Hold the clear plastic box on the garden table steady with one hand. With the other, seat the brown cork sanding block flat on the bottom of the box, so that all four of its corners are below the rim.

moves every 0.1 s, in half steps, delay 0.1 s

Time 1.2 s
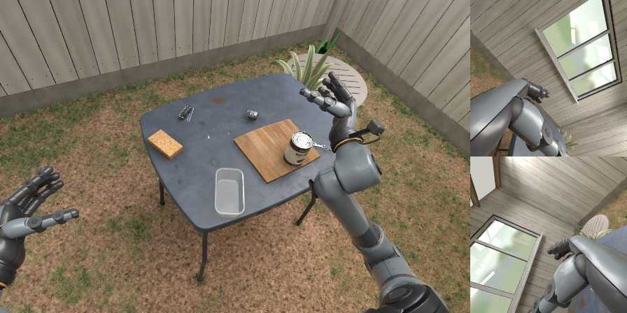C553 R562607382432484572569519570096t517487622i529606624m506607625r482607621e623682305 L435629316575492565563482425096t517513622i529394624m506393625r482393621e439665185

hold
Lt500501499i500498499
Lt500508497i501491496m500495498r500498499
Lt500516492i502484491m500490494r499492495
Lt500520488i502479485m500481487r498485490
Lt500517488i502483487m500481486r498483488
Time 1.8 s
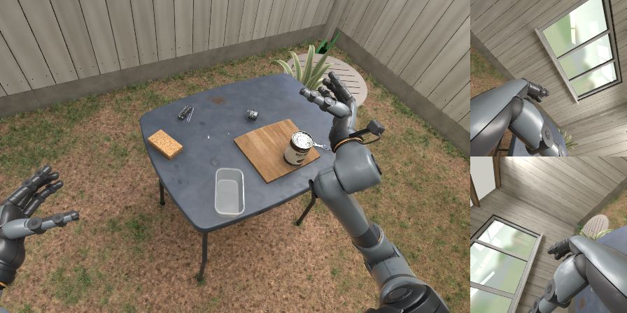C553 R562607382432484572569519570096t517487622i529606624m506607625r482607621e623682305 L435629315575492565563482425096t517520619i530388621m506389622r482391620e439665185

hold
Lt500504495i501495494m500493494r499492494
Lr499494495
hold
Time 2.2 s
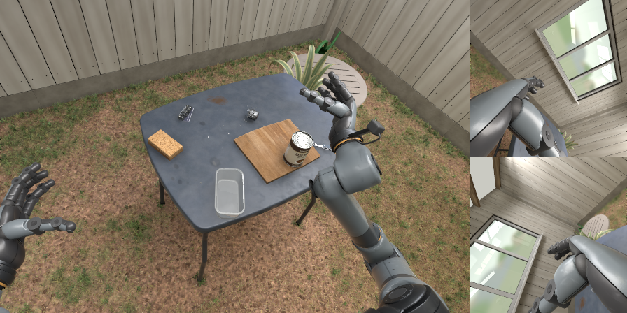C553 R562607382432484572569519570096t517487622i529606624m506607625r482607621e623682305 L435629315575492565563482425096t517536608i532371608m506370609r480374608e439665185

Rm500498500
Rm500481499r501490501
Rm500456486r504458495 Lt500501499
Ri500499500m500444464r505437468
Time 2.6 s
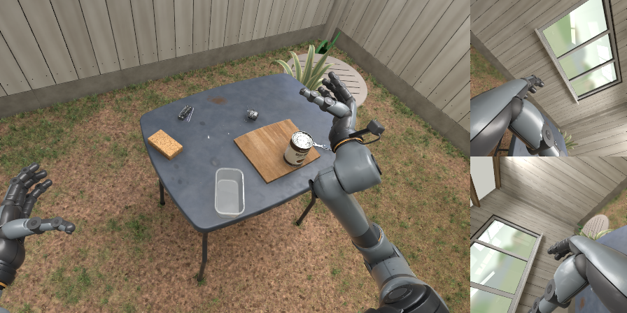C553 R562607382432484572569519570096t517487622i529606624m506602625r482605621e623682305 L435629315575492565563482425096t517536607i532370606m506369607r480369604e439665185

Rm500458457r504448448
Rr501476454
Rm500495486r500496476
Rm500498494r500500492
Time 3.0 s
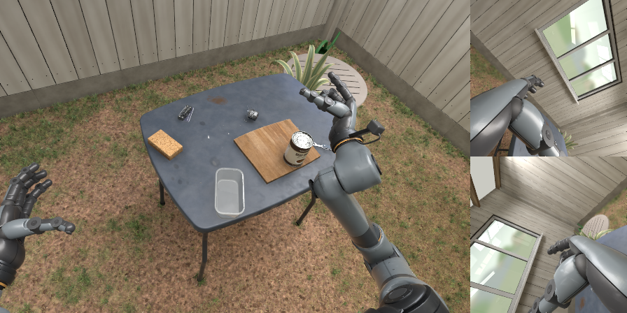C553 R562607382432484572569519570071t517487622i529605624m506545583r487540575e623682305 L435629315575492565563482425096t517536607i532370606m506369607r479369604e439665185

Rm500500495 Lt500499501i500501501m500501501r500501501
R490506503499498496500 L509506503498498500500t500495505i499506506m500506506r501507506
R473516506499494492500 L522514509496494503500t500491509i499511510m500512510r501512510
R449528512498490486500 L539526518495490505500t500489508i499512509m500513509r501512510
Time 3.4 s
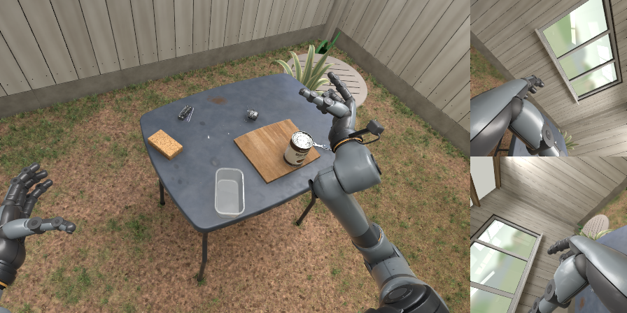C553 R561607382431485571569519570071t517487622i529605624m506544575r487540567e623682306 L435629316575492566564481425096t517535608i532372608m506370609r480371606e439665184

R432540518495486481500e500488516 L557538526493486505500t500494504i499507505m500506504r501506504e507516507
R420548520494484477500e499484520 L570544532491484505500t500497501i499506504m500505504r501505503e529562530
R414552521494482475500e493484523 L576544533489482508500
R412556519494480473500e490482526 L578544533489480510500m500503502
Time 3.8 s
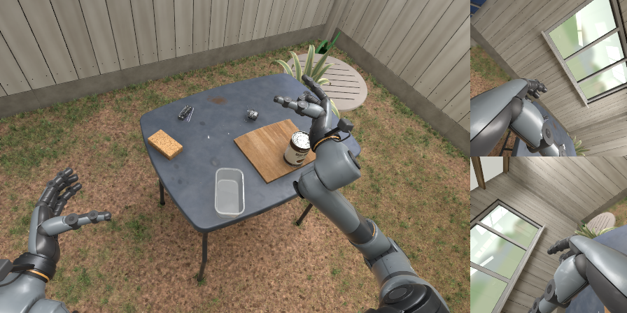C553 R547616385424497565564512576071t517487622i529605624m506544575r487540567e622680309 L446637321568499573572480433096t517525616i530383617m506381618r481382614e441669186

R414556517494480471500e488480528 L577542531489478510500
R416556517494480471500e484480531 L581542530487478508500t500498500
R413558515494478471500e480480531 L583542528487478510500t500498501i500502501m500502500
R413560515494478471500e477478532 L581542526487478510500t500499500i500500499m500501500
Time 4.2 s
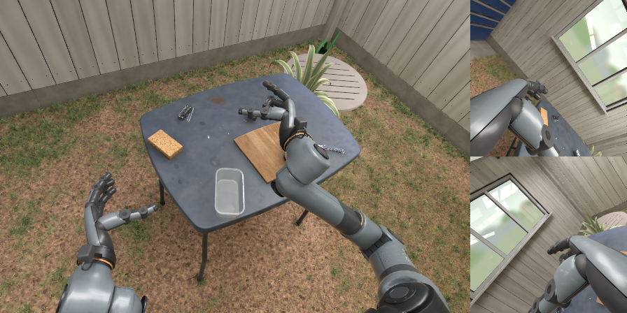C553 R527629389417517553554503584071t517487622i529605624m506544575r487540567e619675315 L463648329555510583582479448096t517524617i530386619m506384620r481385616e455687200

R415560515494478471500e471476533 L583542526487476510500t500499500i500499500m500499500
R417562513493478469500e467478533 L586542523487476510500m500499500
R419566510493478467500e462478532 L586542521487478510500
R421568510493478469500e460476530 L586542519485478510500i500501500
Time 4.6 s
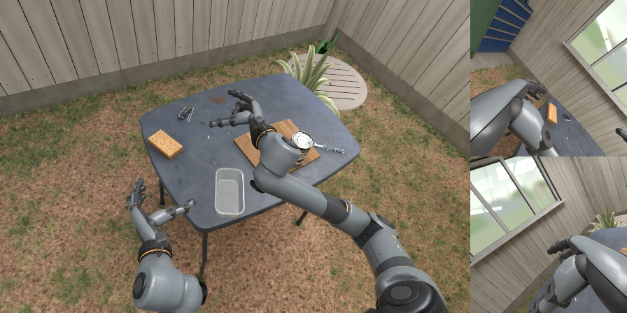C553 R509643391416538538540496592071t517487622i529605624m506544575r487540567e612671322 L481658335538522590592481465096t517521617i530385619m506384620r481385616e470696212

R422572508493476469500 L587544515485478508500e539502555
R427578509493476467500 L587548513487478508500e525496555
R432582508493478469500 L580554510487478510500e536498549
R438586505492480471500 L578556508487480508500e553502541
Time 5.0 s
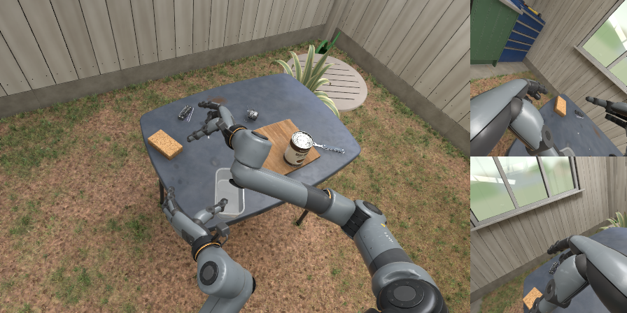C553 R492660393422559522522493597071t517487622i529605624m506544575r487540567e603666328 L499668338520533592598485484096t517521617i530386619m506384620r481385616e479698224

R444588504494480471500 L578558506487482508500e560500533
R448590506494480471500 L573560503487482508500e557498530
R454590505494482475500 L567562502489484506500e540492534
R462578504495484479500 L557552501490488503500e518486538
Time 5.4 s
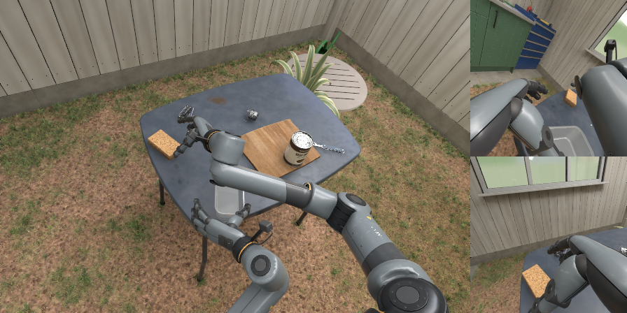C553 R480680393435576507506495600071t517487622i529605624m506544575r487540567e592663331 L515681339503543590600491501096t517521617i530386619m506384620r481385616e492697232

R474558502498488484500 L538536500494492503500e503486536
R486534500498494490500 L522522499496496503500e500490524
R496514499 Le500496510
L502500500498500498500
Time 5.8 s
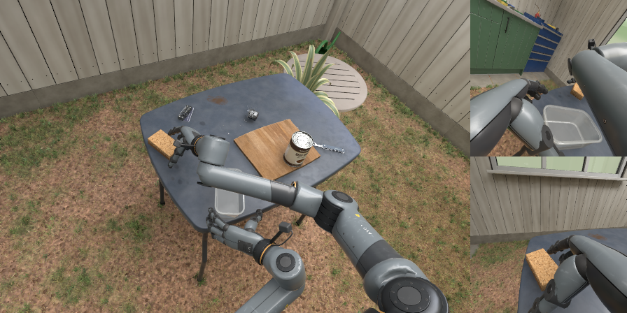C553 R475693394445583500496497600071t517487622i529605624m506544575r487540567e585662331 L524689339495546589599494509096t517521617i530386619m506384620r481385616e494695239

R500500500
L500500500
hold
Re505488505
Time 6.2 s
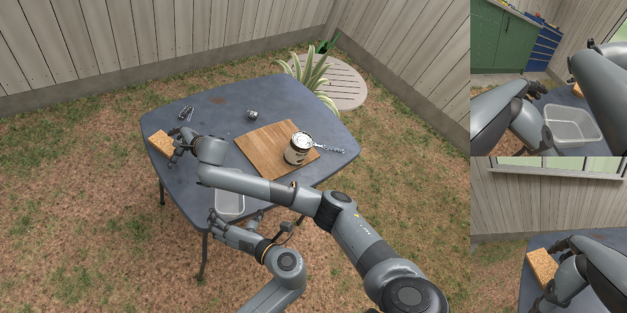C553 R475694394445583500496498600071t517487622i529605624m506544575r487540567e584662331 L524690339495547588599494509096t517521617i530386619m506384620r481385616e494695240

Re511464519
R500500498e514448526
Re512442526
Re508436525
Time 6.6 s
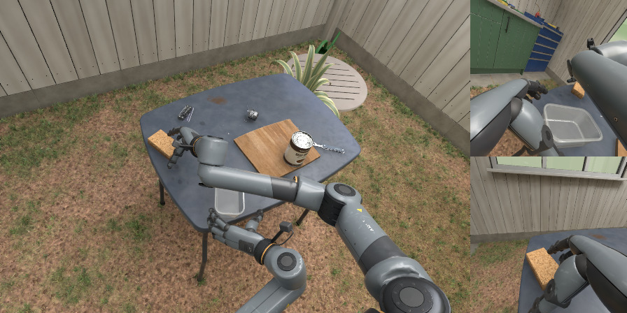C553 R474694394445583500496497600071t517487622i529605624m506544575r487540567e586656334 L524690339495547588599494509096t517521617i530386619m506384620r481385616e494695239

Re503434522
Re500440516
Re496440513
R500500500e490438512
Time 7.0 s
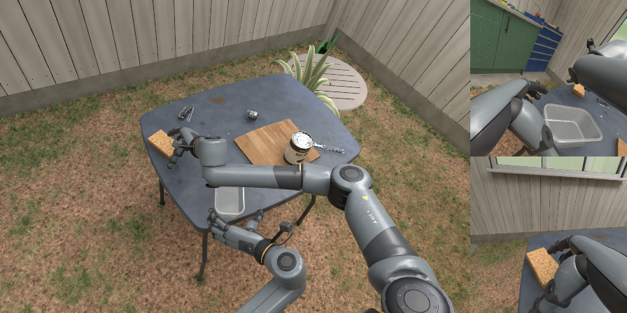C553 R474694394445583500496497600071t517487622i529605624m506544575r487540567e587642339 L524690339495547588599494509096t517521617i530386619m506384620r481385616e494695239

Re485436508
Re484440504
Re482446503
hold
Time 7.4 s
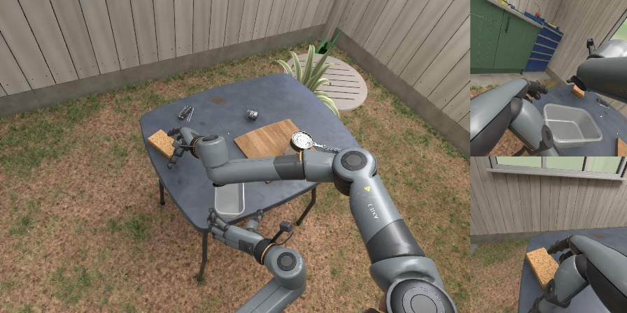C553 R474694394444583500497497600071t517487622i529605624m506544575r487540567e584629340 L524690340495547588599494509096t517521617i530386619m506384620r481385616e494695240

hold
hold
R500500500 L500500502
R500502500 L495504507e489492508
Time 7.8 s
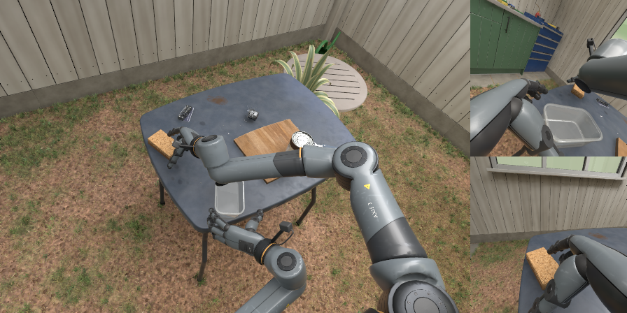C553 R474694394445583500497497600071t517487622i529605624m506544575r487540567e583625340 L524690340495547588599494509096t517521617i530386619m506384620r481385616e494695240

R496506499500498500500 L488510516t500498502i500502502m500503502r500502502e480488515
R492510499 L488522528500500502500t500498500i500501500m500501500r500504503e477486522
R490516500 L491532534t500493503i500504502m500503501r501507504e480486525
R490518502 L494528527t500498501i499506503m500504502r500505502e489490518
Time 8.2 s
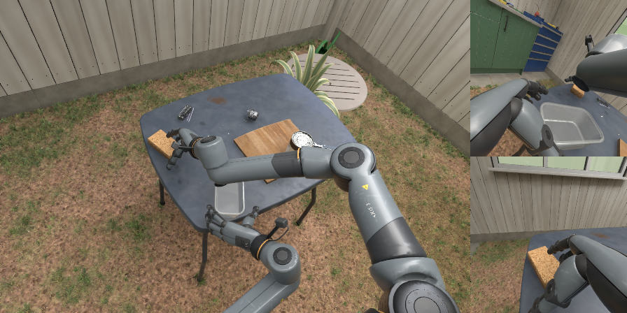C553 R473695393445583500496497600071t517487622i529605624m506544575r487540567e582626340 L522693344495547588599495509096t517519618i530387620m506386621r481387618e491693243

R488518500 L499520518t500495503i499507504m500507504r501507502e495496509
R490516500 L502512510t500492504i499511504m500511503r501511501e495496509
R494516499 L501508504t500490504i499511503m500511502r501510501e493494507
R498512500 L498504502t499491503i499506501m500510501e493496505
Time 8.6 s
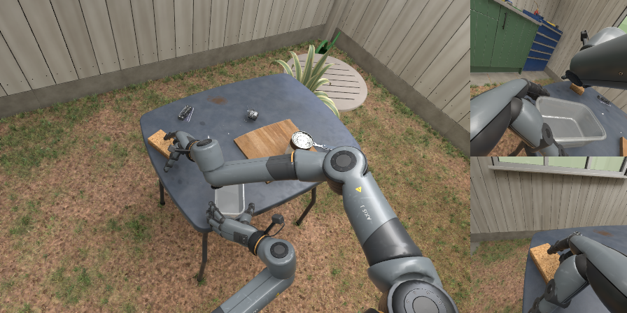C553 R471699394445583500496498600071t517487622i529605624m506544575r487540567e579629340 L521697348495546588599494509096t517513622i529397624m506395624r482398621e489691246

R500506500 Lt499492501i501493498r501506500e496498503
Lt500503499m500505500
Lt500497501i500504501m500501500r500505500
R500500500 Lt500491502i499513503m500501500r500501500
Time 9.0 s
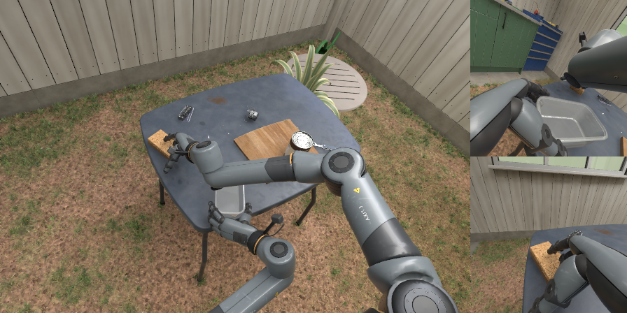C553 R471701394445583500496497600071t517487622i529605624m506544575r487540567e579631340 L521697348495547588599495509092t517507623i529393623m506404625r483405621e489690247

Lt500481503i499516503m500503500
Lt500499500i500501500m500501500r500501500
R500504500 Lt501494501i500505501m500502500
R500508500 Lt501487502i499510502m500504500
R500508500 Lt501483502i499511502
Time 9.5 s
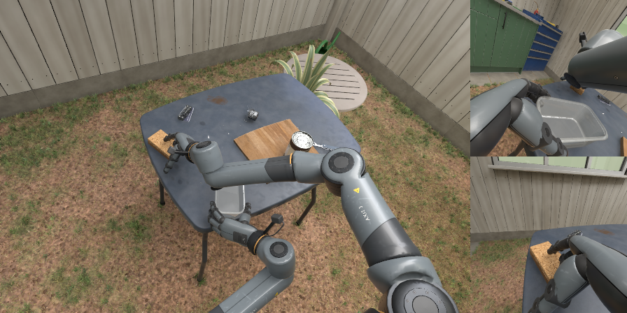C553 R471701394445583500496497600071t517487622i529605624m506544575r487540567e579631340 L521697348495547588599494509085t517504624i528400624m506405625r483407621e489691247

R500508500 Lt501483502i499511502m500505500r500501500
R500510498 Li499512502
R500510498
R500510500
